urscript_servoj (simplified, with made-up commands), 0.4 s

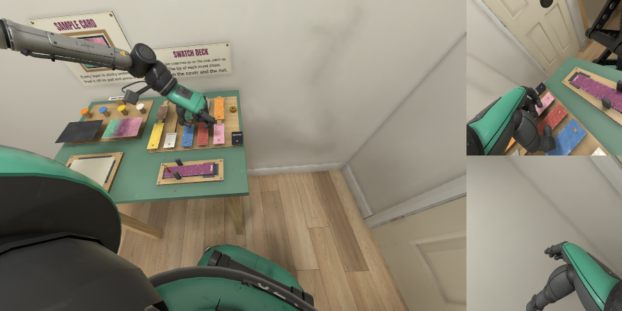R joints 52 40 -12 141 27 -74 118, 502 -129 1256, 63 78 -4, 78 -62 11, 96, tips 15 -12 123, 21 106 124, 4 106 125, -13 107 122, -28 104 102. L joints -26 119 8 104 -25 46 91, 441 301 856, -1 0 -100, -19 98 0, 24, tips 17 -20 107, 16 -74 107, 6 -44 74, -10 -40 66, -21 -40 60. Torso joints 208. Base. Head 23 47. Camera 144 31 1245, 50 26 -82, 38 -92 -6
right: servoj([0.9081, 0.6935, -0.2042, 2.4537, 0.4636, -1.2831, 2.0651])
right: rq_move(0)
right: set_thumb([0.015, -0.012, 0.123])
right: set_index([0.021, 0.106, 0.124])
right: set_middle([0.004, 0.106, 0.125])
right: set_ring([-0.013, 0.107, 0.122])
right: set_little([-0.028, 0.104, 0.102])
left: servoj([-0.4507, 2.0731, 0.1483, 1.8159, -0.4408, 0.8109, 1.5890])
left: rq_move(192)
left: set_thumb([0.017, -0.020, 0.107])
left: set_index([0.016, -0.074, 0.107])
left: set_middle([0.006, -0.044, 0.074])
left: set_ring([-0.010, -0.040, 0.066])
left: set_little([-0.021, -0.040, 0.060])
set_torso([0.208])
set_base([0.000, 0.000, 0.0000])
set_head([0.3964, 0.8145])

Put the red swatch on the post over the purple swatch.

right: servoj([0.9085, 0.6936, -0.2037, 2.4548, 0.4638, -1.2840, 2.0654])
left: servoj([-0.5478, 2.0929, 0.1616, 1.7873, -0.3898, 0.5968, 1.7000])
left: rq_move(193)
left: set_thumb([0.017, -0.021, 0.107])
left: set_middle([0.006, -0.044, 0.073])
left: set_little([-0.022, -0.040, 0.059])
set_base([0.000, 0.000, -0.0004])
